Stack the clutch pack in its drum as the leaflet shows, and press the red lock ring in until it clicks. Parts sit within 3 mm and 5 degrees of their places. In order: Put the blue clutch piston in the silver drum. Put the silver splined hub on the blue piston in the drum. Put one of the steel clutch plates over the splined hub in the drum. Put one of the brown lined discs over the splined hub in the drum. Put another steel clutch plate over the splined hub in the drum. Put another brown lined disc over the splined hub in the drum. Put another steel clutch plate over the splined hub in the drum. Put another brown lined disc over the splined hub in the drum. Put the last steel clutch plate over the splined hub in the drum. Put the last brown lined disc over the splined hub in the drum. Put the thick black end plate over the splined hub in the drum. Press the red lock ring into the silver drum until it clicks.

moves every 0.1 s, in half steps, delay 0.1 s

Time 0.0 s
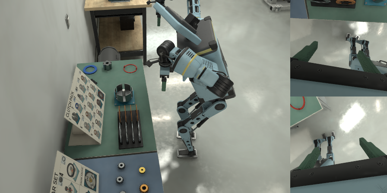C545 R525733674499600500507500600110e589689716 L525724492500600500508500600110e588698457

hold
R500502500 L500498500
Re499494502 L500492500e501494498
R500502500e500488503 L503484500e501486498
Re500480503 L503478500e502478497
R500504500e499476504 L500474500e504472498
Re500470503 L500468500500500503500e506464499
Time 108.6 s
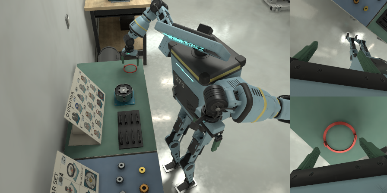C545 R468797625500600500404500527110e522687636 L558698383500600499457500590110e632664388

R494532501
R497530500500498500500
R500524500
hold
R500504500500500500483
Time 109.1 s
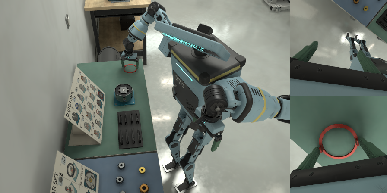C545 R467804625500600501403500523110e518692637 L558698383500600499457500590110e632664388

hold
R500498500
hold
R500494500
R500480497
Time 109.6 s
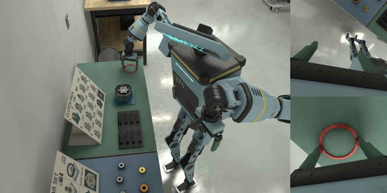C545 R467804625500600501403500523104e518693637 L558698383500600499457501590110e632664388

R499464489500504500500
R497458462500516500500
R495456435500530500500
R495458418500536500500
R493460414500538500500
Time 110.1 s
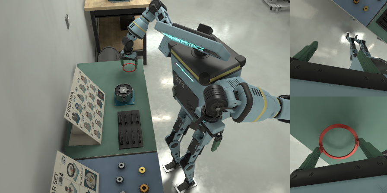C545 R466794615500600501408499538104e520688636 L558698383500600499457501590110e632664388

R493460411500538500500
R493460411500538500500
R493460414498538499500
R493462414498538499500
R493462411500540500500e469560504
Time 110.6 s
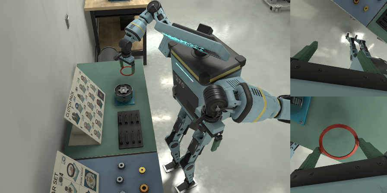C545 R465783591500600501427499568104e516690635 L558698383500600499457501590110e632664388

R492464413501538498500e460574499
R490472411500538500500
R493486408500538500500
R490490409502538501500
R491502407500538500500
